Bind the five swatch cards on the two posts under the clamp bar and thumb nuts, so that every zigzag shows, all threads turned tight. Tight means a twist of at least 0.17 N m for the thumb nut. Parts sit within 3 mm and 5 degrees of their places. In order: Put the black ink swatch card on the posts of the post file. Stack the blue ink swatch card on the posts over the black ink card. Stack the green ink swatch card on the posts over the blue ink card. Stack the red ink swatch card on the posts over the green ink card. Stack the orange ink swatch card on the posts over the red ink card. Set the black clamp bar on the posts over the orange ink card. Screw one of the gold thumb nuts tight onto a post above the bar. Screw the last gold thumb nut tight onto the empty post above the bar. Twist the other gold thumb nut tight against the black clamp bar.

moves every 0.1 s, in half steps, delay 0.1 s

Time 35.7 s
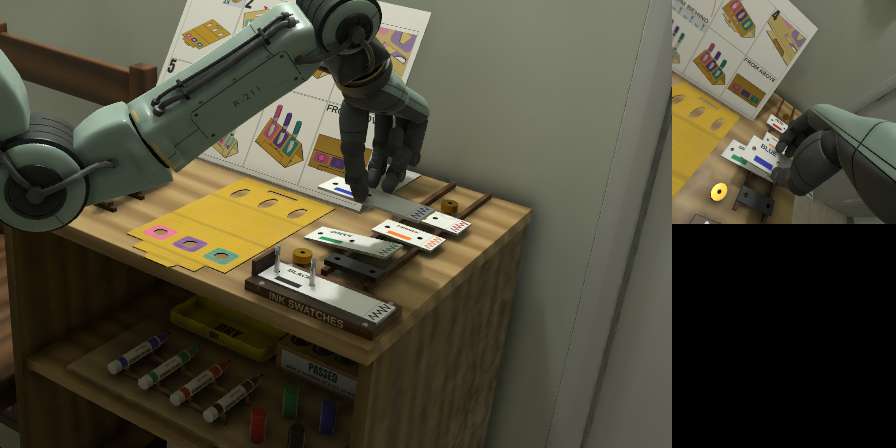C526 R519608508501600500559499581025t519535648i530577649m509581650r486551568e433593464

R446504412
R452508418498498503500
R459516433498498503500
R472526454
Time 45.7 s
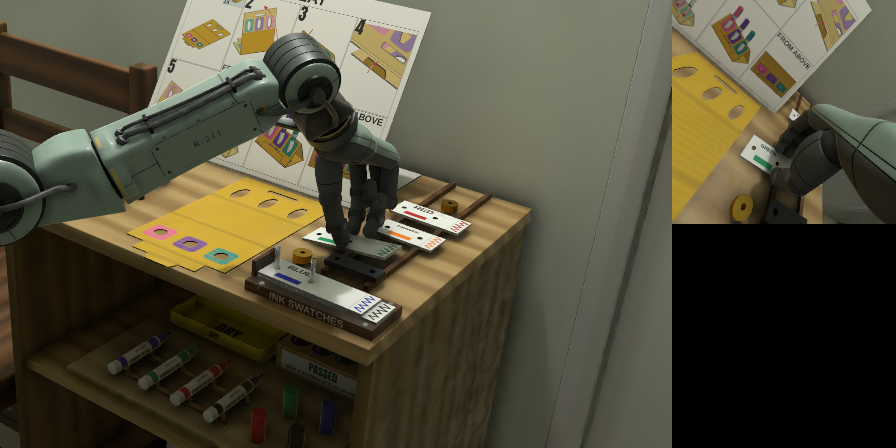C526 R517628518511599494556499583025t520534648i531577649m508580650r486549573e421599465

R500476500
R501458498499500502500r500501497
R497444489501498503500
R490442463504498505500
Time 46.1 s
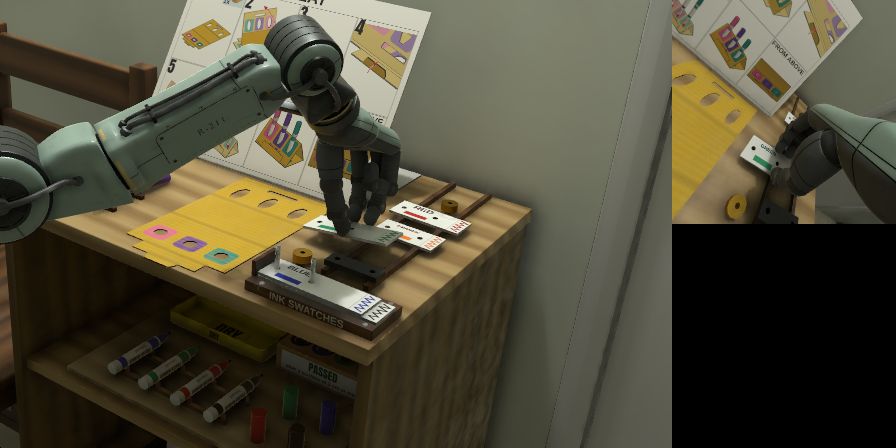C526 R516621518511599493556500583025t520534648i531577649m508580650r486550569e423598466

R479452435505498508500r500501498
R471470414505498510500
R467486405505498510500
R469496410504498509500
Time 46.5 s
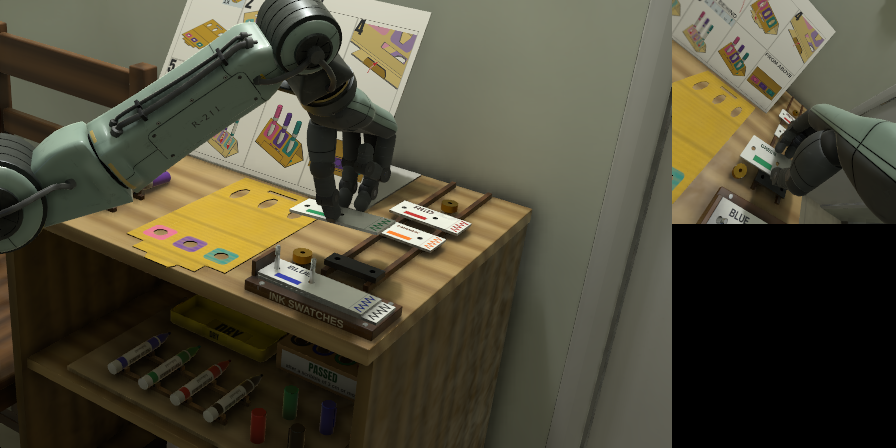C526 R511612503506600498554499584025t520534648i531577649m508580650r486551567e424598461

R472502419502498508500
R477506434503498507500
R483510452501500506500
R491514473500500504500
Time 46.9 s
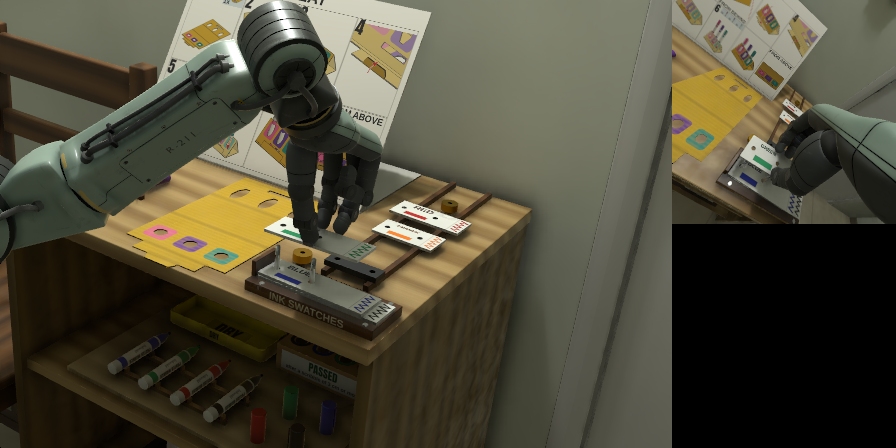C526 R505613487501600501553499585025t520534648i531577649m508580650r486551567e420600454

R498514492
hold
R500502500
hold
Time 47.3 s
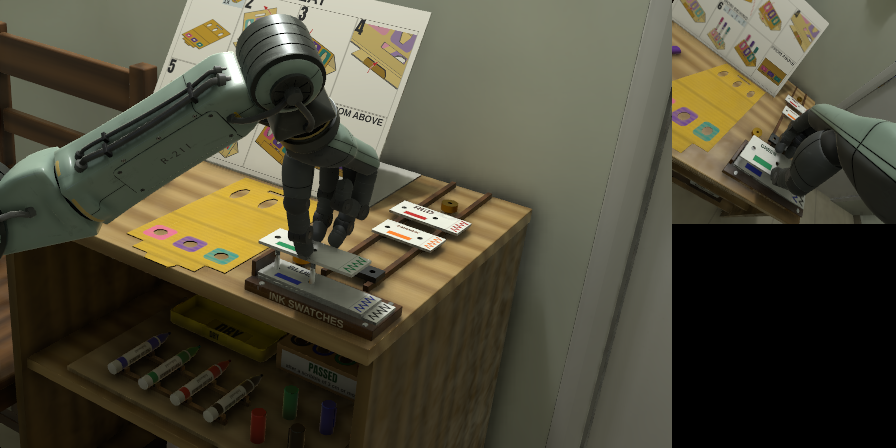C526 R505615485500600500553500585025t520534648i531577649m508580650r486551567e419601453

hold
R500504500
R503506499500502500500
R503510499
R500510500
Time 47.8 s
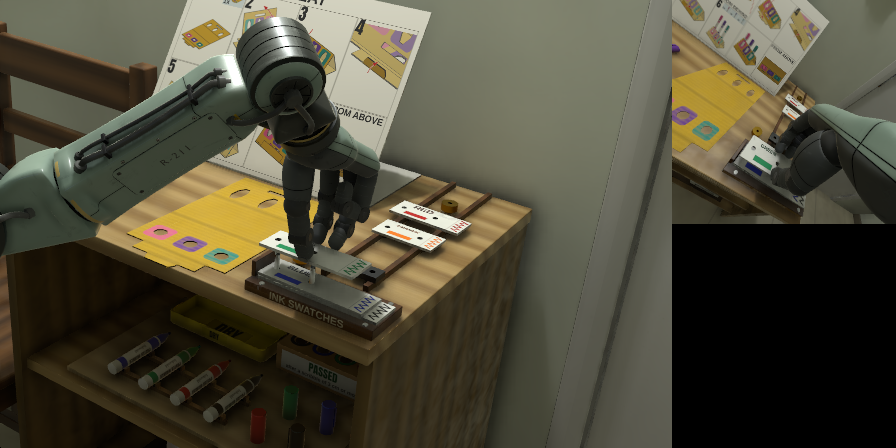C526 R505616485500600500554500584025t520534648i531577649m508580650r486551567e419601453

R498506499
R500502500
hold
hold
R498504499
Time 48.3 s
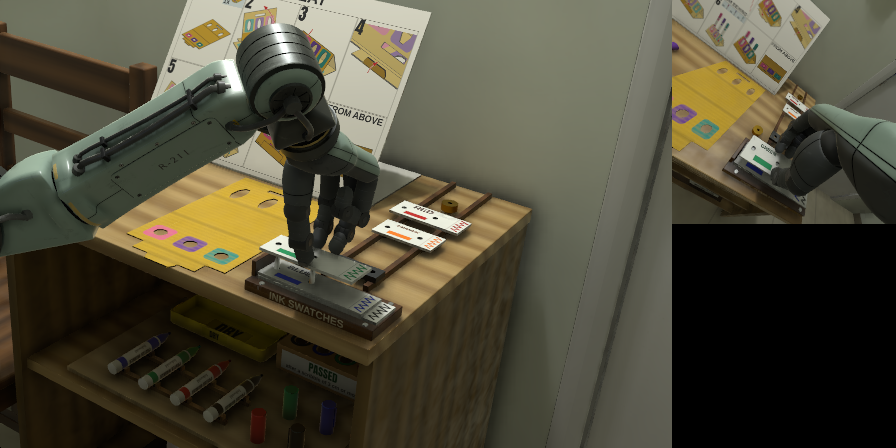C526 R505617485500600500554500584025t520534648i531577649m508580650r486551567e418601453

R498506499
R500510500
R500510500
R500510500
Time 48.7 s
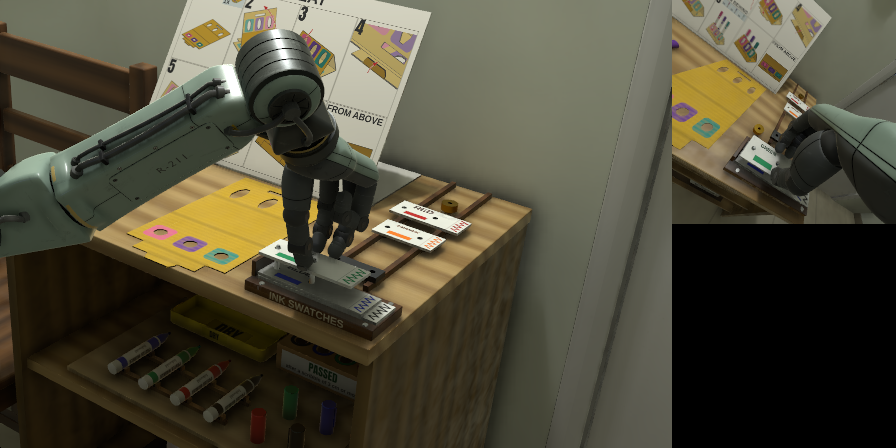C526 R505619485500600500554500584025t520534648i531577649m508580650r486551567e417601452

R500508500
hold
R500502500
hold
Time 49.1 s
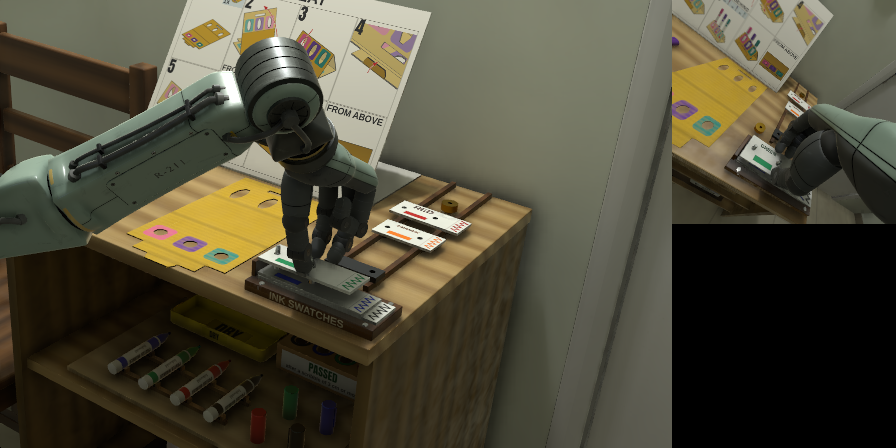C526 R505620485500600500554500584025t520534648i531577649m508580650r486551567e416602452

hold
R500504500
R500508500
R500512500
R500512500
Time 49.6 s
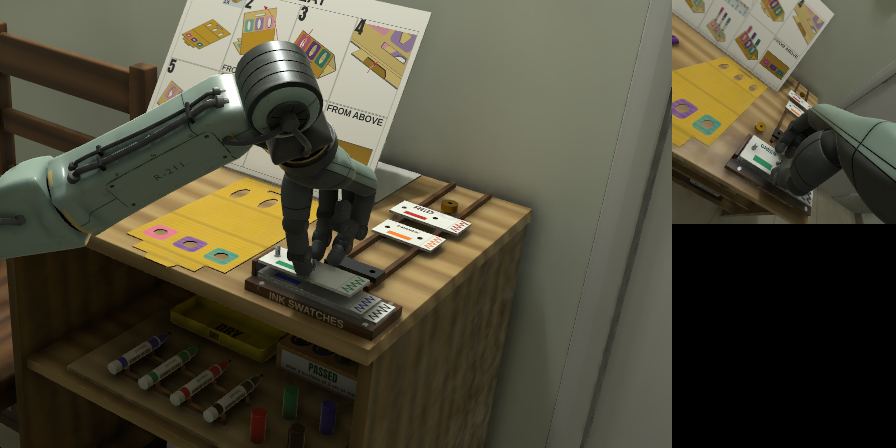C526 R505621484500600500554500584025t520534648i531577649m508580650r486551567e416602452

R500512500
R500508500
R500504500
hold
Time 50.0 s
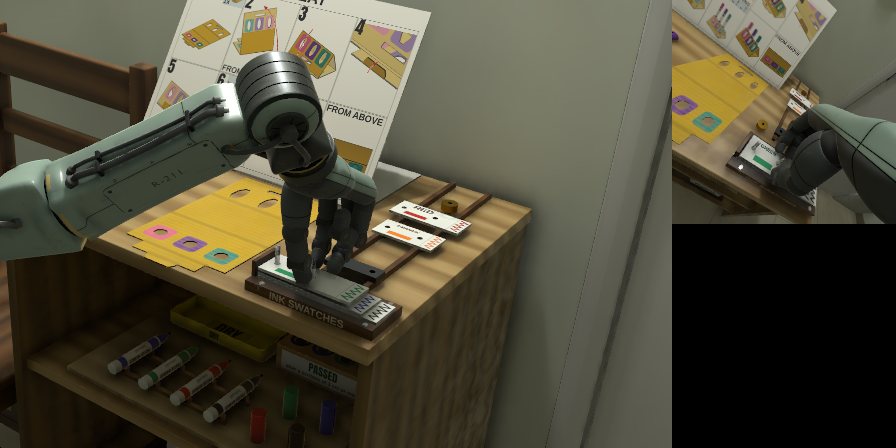C526 R505624485500600500554500584025t520534648i531577649m508580650r486551567e415602452

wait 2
Rt500504499i499500500m500497499r500500501
R498498499t500498500i500506500m500503499r500498505
R498496499t500490501i500512501m500509500r500497508
R500494500t500487501i501513501m500511501r500499507
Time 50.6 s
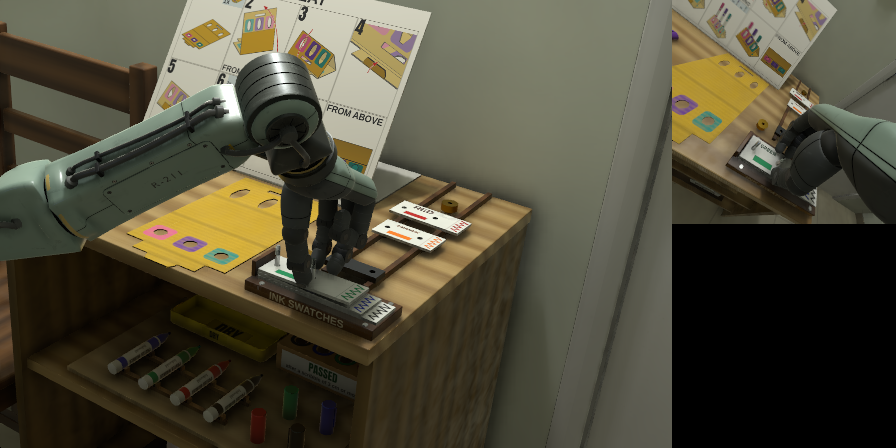C526 R505624484500600500554500584026t520534648i530578649m508580650r486551569e415602452

R500486500m500508501r500499507
R501476503t500495500r500500506
R507464511
R517454525
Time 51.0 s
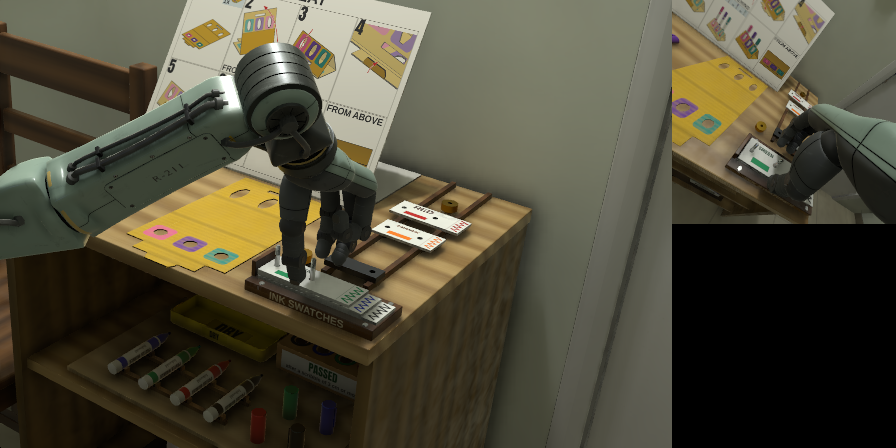C526 R505621485500600500554500584049t520522649i531590650m508590650r486548578e416602452

R534460547
R548476567500502500500
R553488578
R555496581
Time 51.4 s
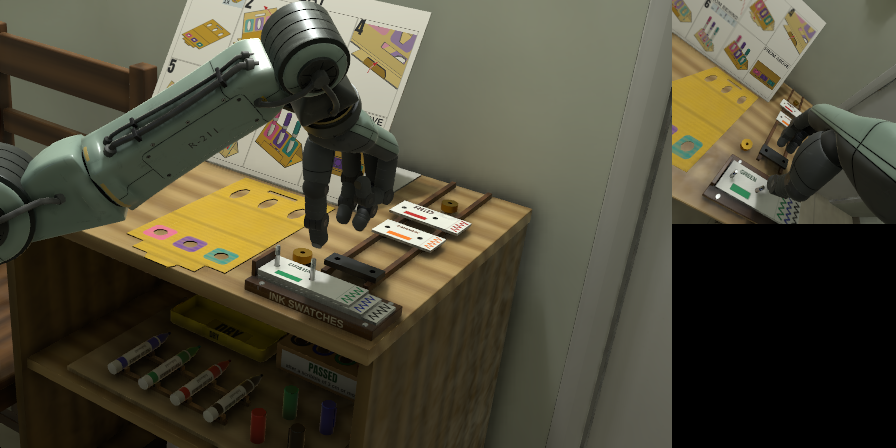C526 R512613494500600500555500584050t520522649i531590650m508590650r486549580e426598456

R554498583
R554500583
R555500581501502498500
R555500581
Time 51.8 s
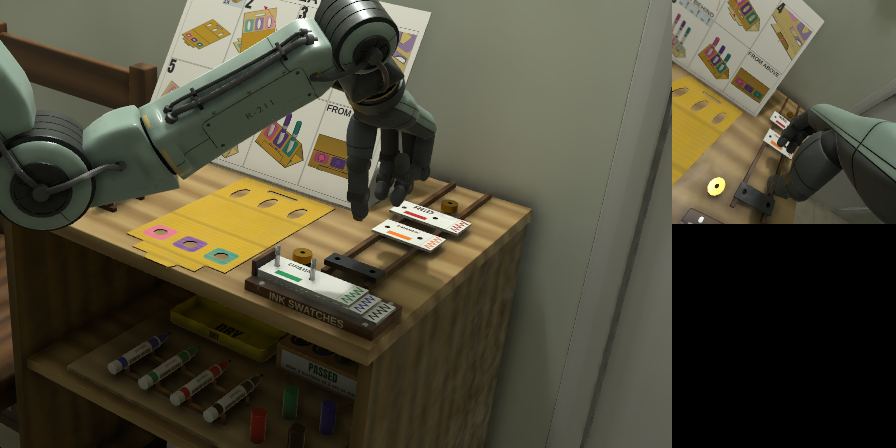C526 R524612512499600500555501584050t520522649i531590650m508590650r486549580e437591465

R555500581
R554504580
R551512577
R547522569501502498500
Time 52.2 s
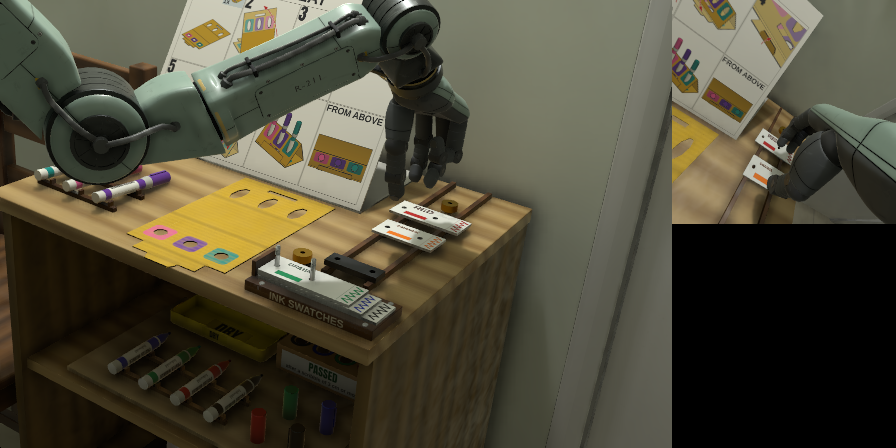C526 R536613530499600500555501583050t520522649i531590650m508591650r486549580e447581474

R535532550
R520540532
R509538512
R503528502
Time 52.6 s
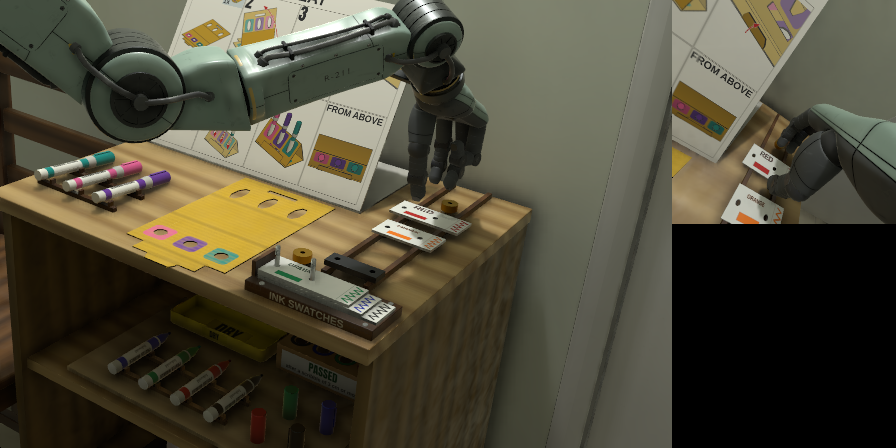C526 R544619541498600499556501583050t520522649i531590650m508591650r486549580e453573481

R501516498
hold
R500500500
hold
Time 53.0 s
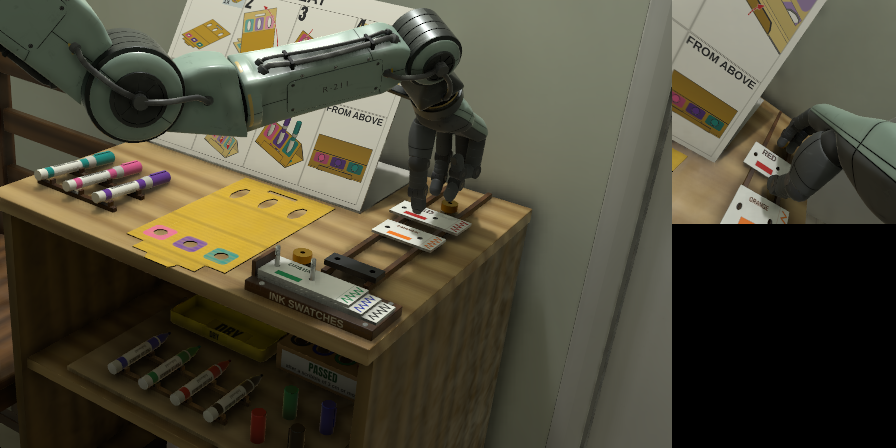C526 R544623542499600500556500583050t520522649i531590650m508591650r486549580e453574480

R500502500
R500512500
R500522500499500497500
R500526500
R500526500
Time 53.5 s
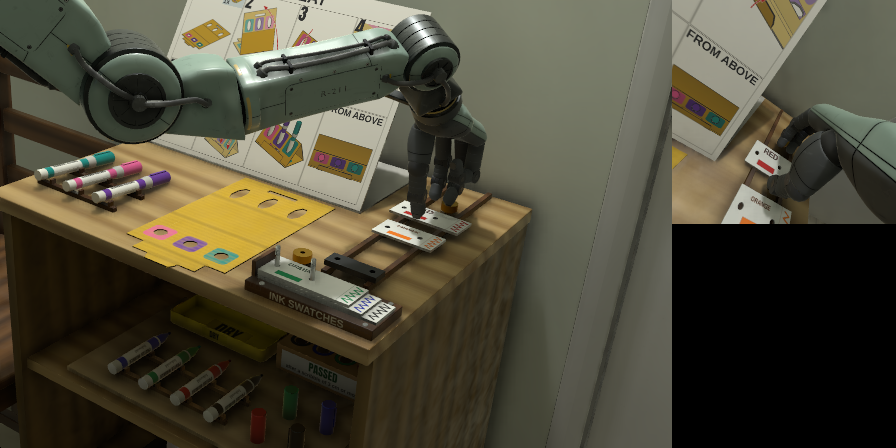C526 R544625542500600500556500583050t520522649i531590650m508591650r486549580e452574480

R500522500
R500514500
hold
R500502500
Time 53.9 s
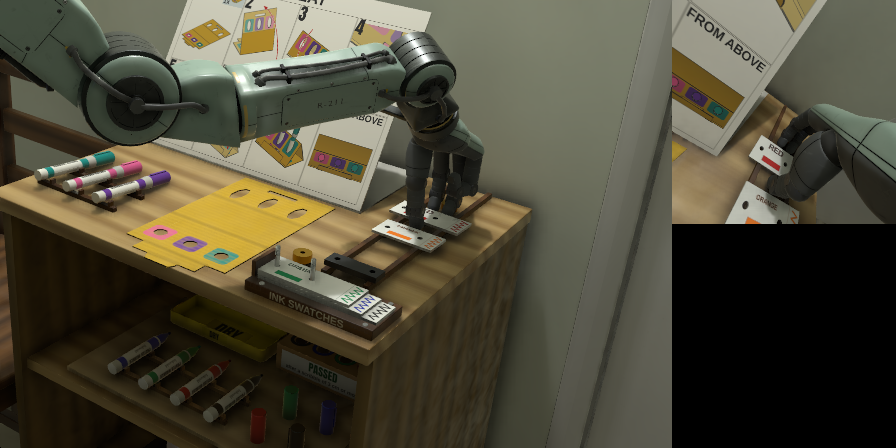C526 R544630542500600500556500583050t520522649i531590650m508590650r486549580e452575480

hold
hold
Rm500501500
Rt500502500i500498500m500499500
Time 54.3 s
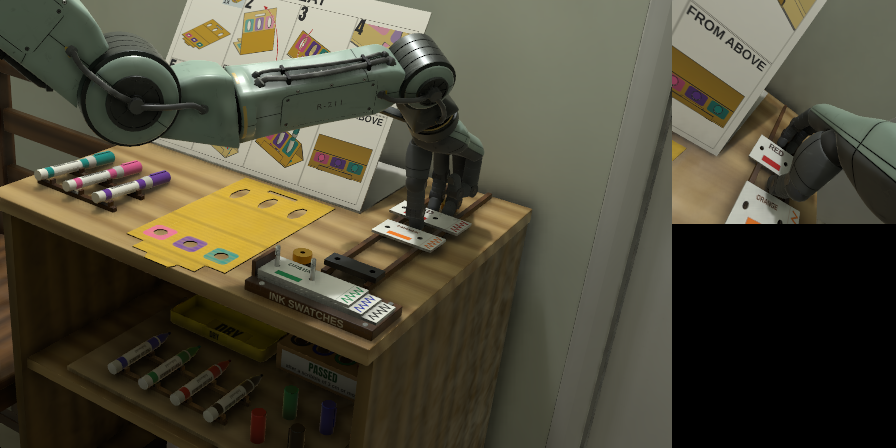C526 R544630542501600500556500583050t520522649i531590650m508590650r486549580e452575480

Rt500506500i500494500m500496500
Ri500494500m500495500
Rt500505500i500493500m500495500
Rt500499500i500498500m500495500
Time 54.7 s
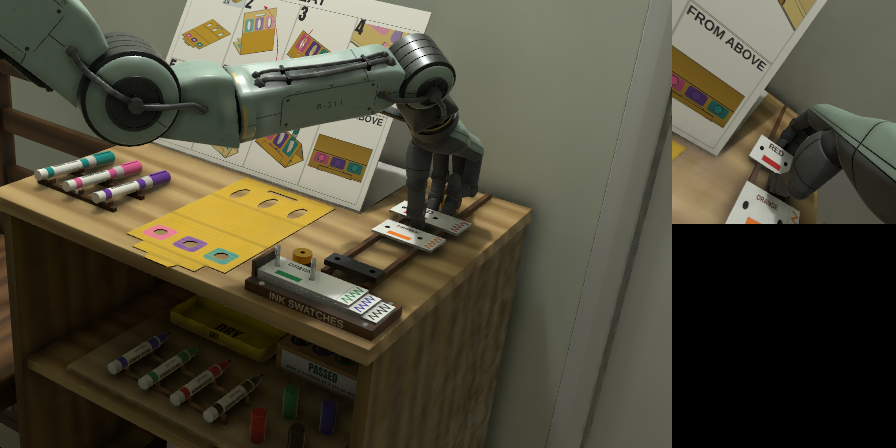C526 R544630542501600500556500583043t520525649i531586650m508587650r486549580e452575480

Rt500503499i499497499m500499499r500500499
Rt500508499i499496499m500498499r500500497
Rt501513498i499495499m500498499r500500496
Rm500497499
